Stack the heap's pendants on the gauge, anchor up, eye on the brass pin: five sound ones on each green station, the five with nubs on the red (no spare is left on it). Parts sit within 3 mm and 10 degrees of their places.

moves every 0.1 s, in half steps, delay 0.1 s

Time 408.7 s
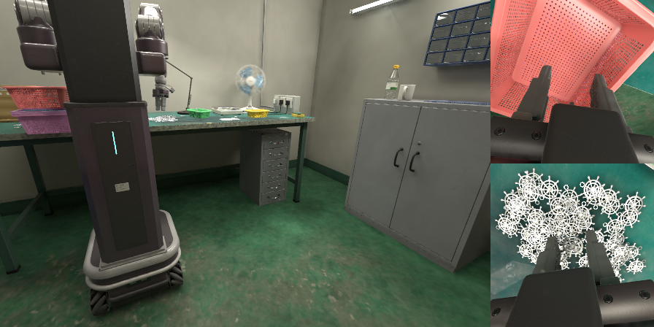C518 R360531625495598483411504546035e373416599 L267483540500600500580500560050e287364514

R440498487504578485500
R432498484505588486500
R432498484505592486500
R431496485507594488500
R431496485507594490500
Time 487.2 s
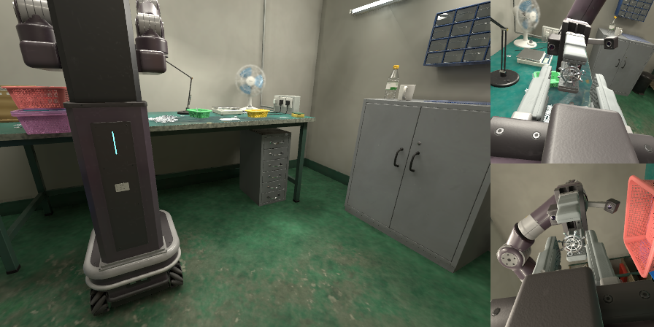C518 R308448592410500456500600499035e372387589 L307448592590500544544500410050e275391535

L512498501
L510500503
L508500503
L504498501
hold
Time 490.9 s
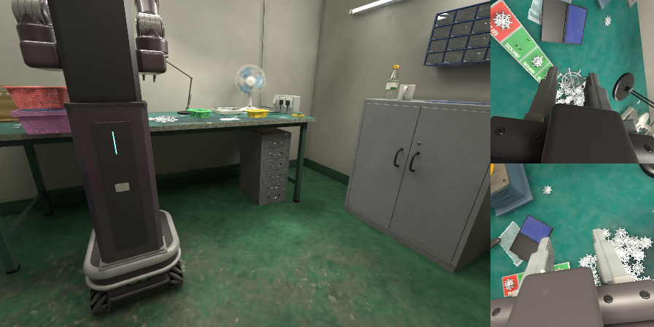C518 R342484638467574559592513536051e372378579 L296485604495582557528447580035e303378535

R516508482493500490500 L502512494486500499500
R516508482494500491500 L502510494487500500500
R516508485494498491500e501500498 L501510496488500499500e499500522
R516508485493500490500 L501506498488498499500
R516508485493500490500 L499512494486498499500
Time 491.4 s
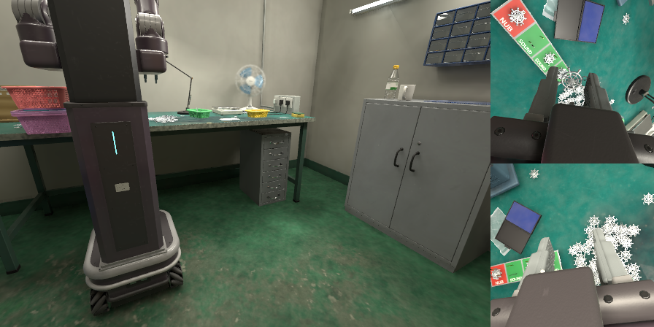C518 R347487635473580554593507536051e373377578 L296488603496589546527457586035e303378538

R518508483494500491500 L494514491487498500500
R518508483494500491500 L496514489487500500500
R530520477484502488500 L503524492479492494500
R562550464459510481500 L504550501461472485500
R585582464441516478500 L502582507450460483500
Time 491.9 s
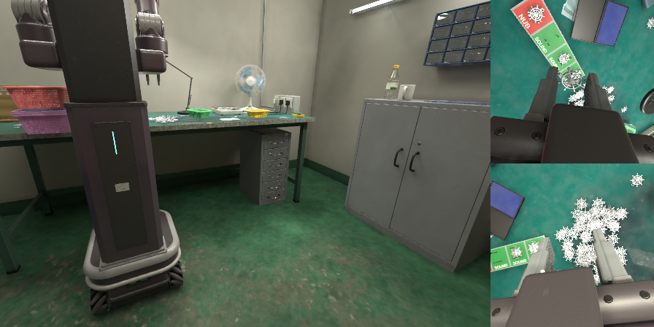C518 R354492629483588544594501534051e373377578 L296494602496595530520472594035e303381543

R579606485437516480500 L500610510460464490500
R564616506448514483500 L498624509475476496500
R546608509466510489500 L499620504487488498500
R530590503482506494500 L498600499496496499500
R517560500 L498568496500500500500
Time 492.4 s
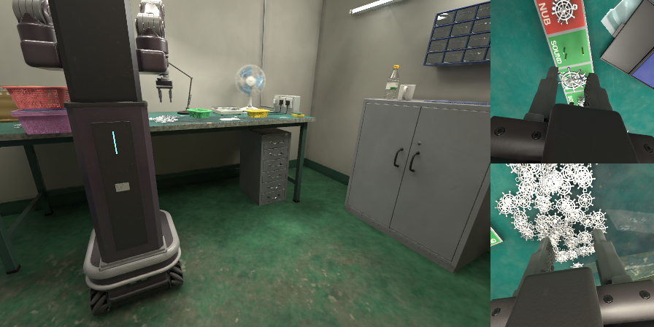C518 R370520629499600501597500523051e377397596 L296524605501600500495500600035e301409561

R508532499498502499500 L498538496
R503512500 L498514499500500500500
R500502500 L498502499500500500500
L498498499
hold
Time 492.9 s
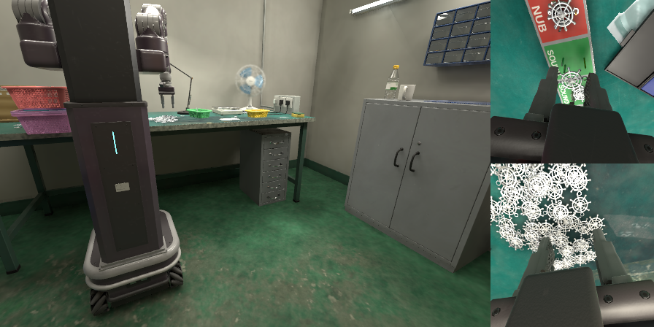C518 R372527629500600499598500521051e378406601 L296532605500600500496500600035e300418563

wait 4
L501498498
L501500498500498500500
L501502498
L498506499
L494508498
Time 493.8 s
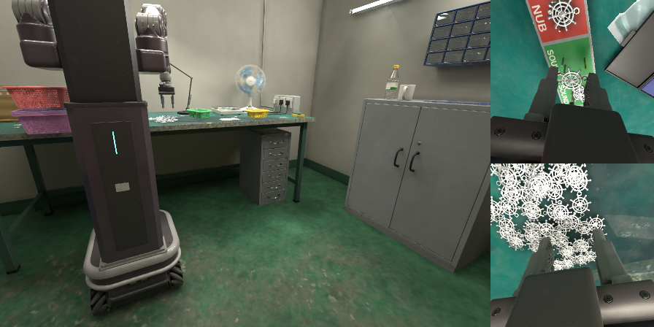C518 R372527629500600499598500521051e378406601 L296532605500600500495500600035e300419563

L492508497
L492506497
L494506498
L497506498
L500508497
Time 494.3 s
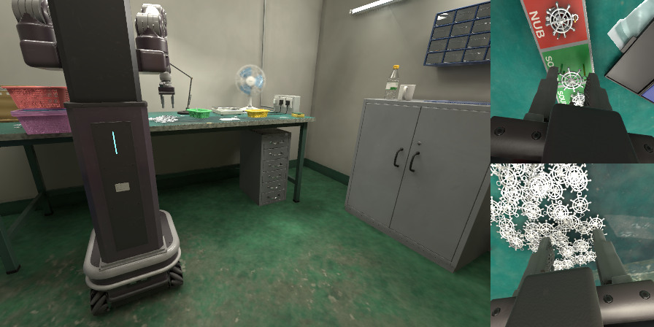C518 R372527629500600499598500521051e378406601 L295535605500600500495500600035e299421563

L501508498
L501508498
L500508497
L500508497
L500506497
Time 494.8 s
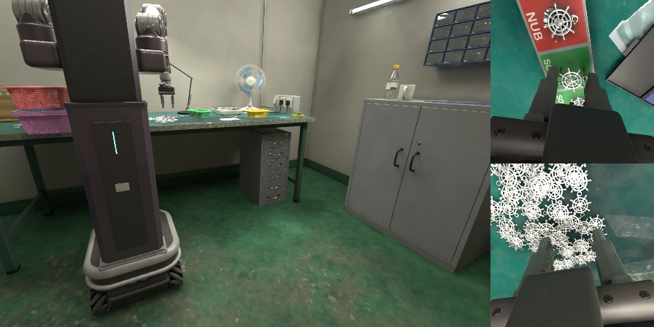C518 R372527629500600499598500521051e378406601 L295537605500600500495500600035e299423564

L500506497
L500508497
L500508497
L498508499
L500508497
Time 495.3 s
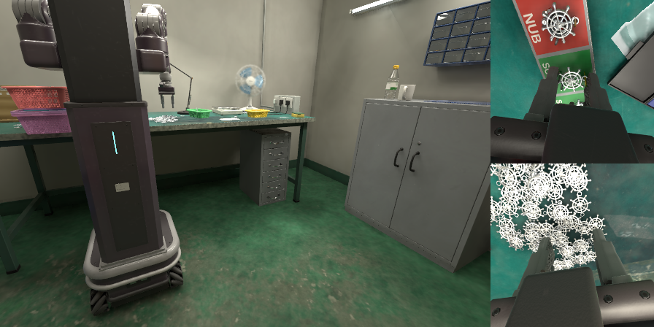C518 R372527629500600499598500521051e378406601 L295540605500600500495500600035e299426564

L500506497
L500504497
hold
hold
R500496497500500500491 L500498500500500500510
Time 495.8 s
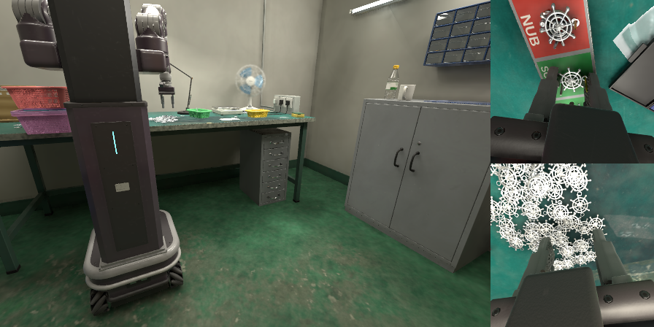C518 R372527629500600499598500521051e378406601 L295542605500600500495500600035e299427564

L501498498500500500507
R500498497 L500498497
hold
hold
L500484497
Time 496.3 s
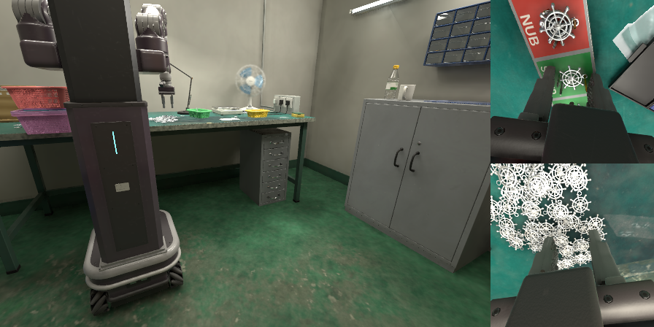C518 R372527629500600499598500522042e378406601 L295542605500600500495500600042e299428564

L500466497
L500454497
L500450497
L498438499
L500422500
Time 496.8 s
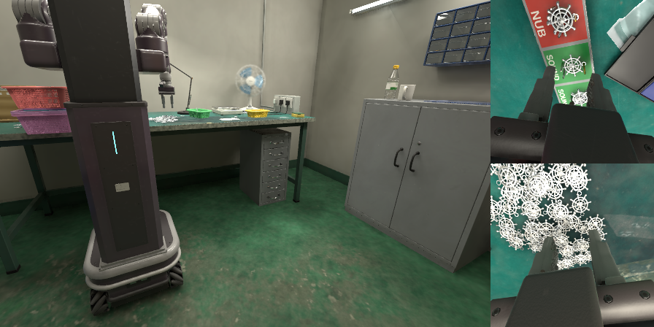C518 R372527629500600499598500521042e378406601 L295531605500600500495500600042e300420563

L500402500500508500500
L500384497500520500500
R498500493502490501500 L500376497500528500500
R497502488502476501500 L500376497498532499500
R493506477503452500500 L494382488497534500500
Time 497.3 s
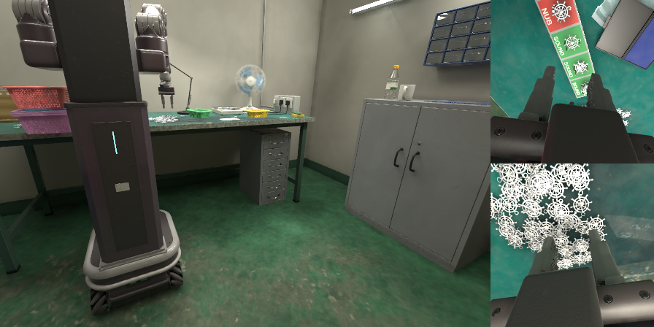C518 R372527628500600500596500527042e378406601 L295503605500600501510499599042e300398556

R490512467503430500500 L488390473497534500500
R488514463502418501500 L475422441498534499500
R489516462502414501500 L460462407498534499500
R489516462503412500500 L450486387498532499500
R489516462503412500500 L448496383498532499500
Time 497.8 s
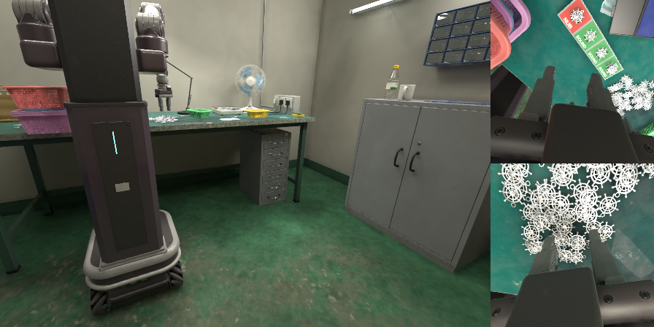C518 R370532620499600501557499582042e375407600 L289483590500600501540499591042e299379542

R489514462503414500500 L450498384499534502500
R489514462503414500500 L451498383499534502500
R489516462503414500500 L451498383497534500500
R489518462503414500500e481516498 L450500384497534500500
R491518468503420500500e483516500 L455500393497530500500
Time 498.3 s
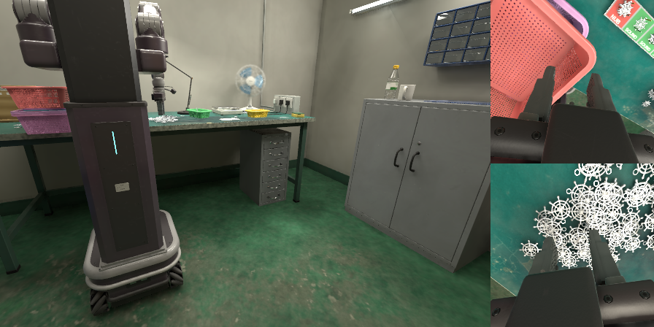C518 R366536610499600503479497598042e371410599 L275482560500600501566499575042e292368525

R493518472502430497500e483516500 L461500405499526502500
R496512479501450498500e488512499 L472500431499520502500
R498508486500468500500e497508500 L481500456497514500500
R500502493500484500500e496504499 L491498478
R500500497 L497498490
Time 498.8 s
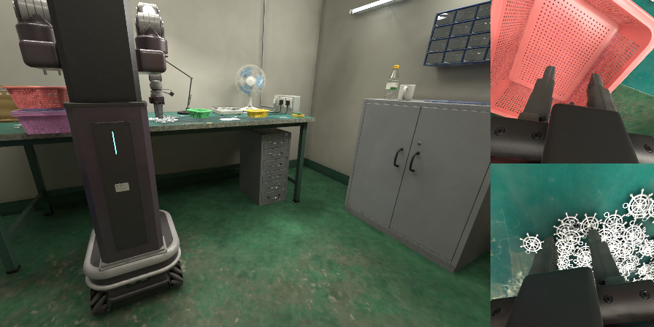C518 R365540604498600504435496576042e368413598 L267483541501600500579499561042e288365514

hold
hold
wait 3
R503500500
hold
hold
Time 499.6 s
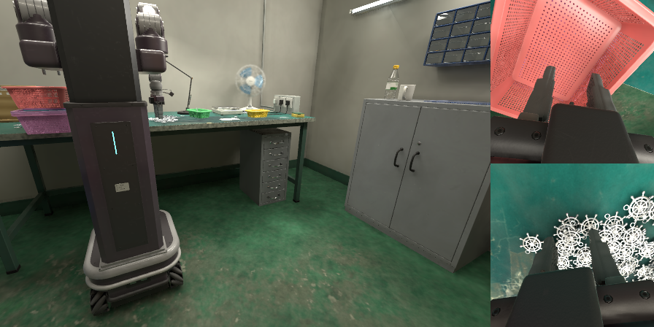C518 R365540604498600504435496576042e367414598 L267483540500600500579500561042e288365513

R501498498502498501500
R501500498504488501500
R504502498507476500500
R504504498506480499500
R501506498
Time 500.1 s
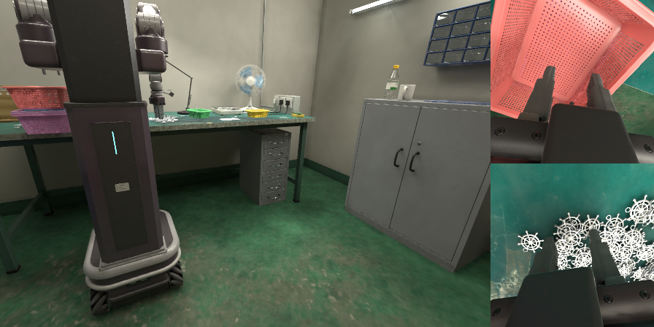C518 R365541604498600506428494569042e368414598 L267483540500600500579500561042e288365513

R500508500
R501510498
R501508498
R500504500
R501502498
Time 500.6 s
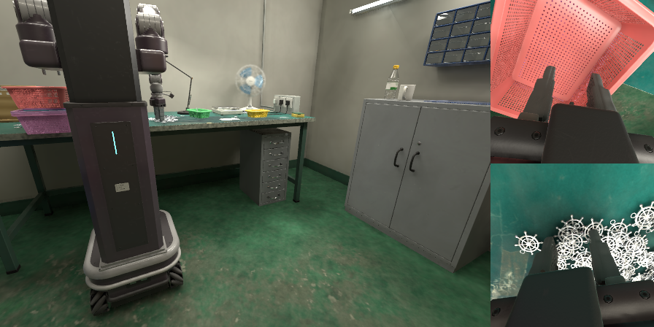C518 R366543604498600507426494567042e367417599 L267483540500600500579500561042e288365513

R501502498
hold
hold
hold
hold
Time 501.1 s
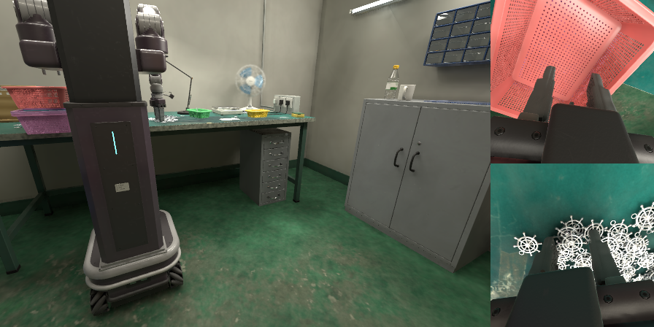C518 R366544604498600507426493567042e367417599 L267483540500600500579500561042e288365513

hold
hold
hold
R501498498500500500490
hold
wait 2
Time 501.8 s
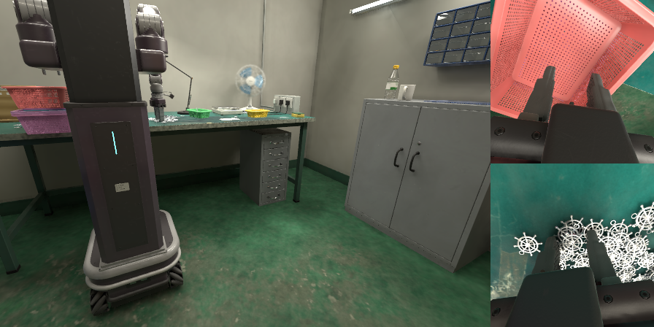C518 R366544604498600507426494567036e367417599 L267483540500600500579500561042e288365513

hold
R500496497500500500495
R500490497
R501480498
R500468500
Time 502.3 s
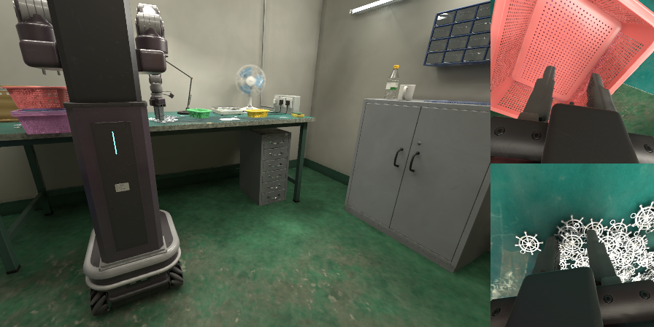C518 R366543604498600507426494567036e367416599 L267483540500600500579500561042e288365513

R500458500
R500454500
R501460498
R501472498
R500484500
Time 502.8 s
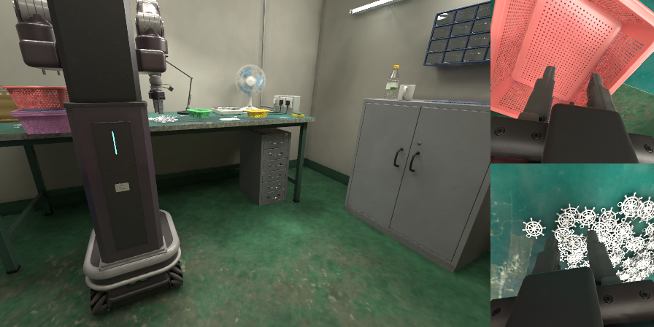C518 R366532604498600507426494567036e368406596 L267483540500600500579500561042e288365513

hold
hold
R500500497
R484498495502496501500
R461498495499492502500
R424498495499486502500
